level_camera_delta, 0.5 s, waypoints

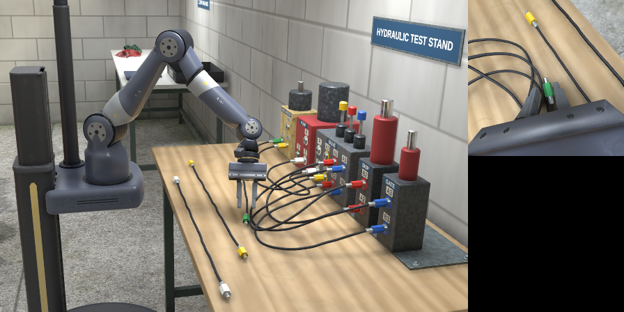R 49 636 1526, -2 87 -50, -100 0 4, 30. Base. Camera 694, 1 30 95, 100 -2 0

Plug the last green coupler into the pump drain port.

R491531451500500500470 B500500500
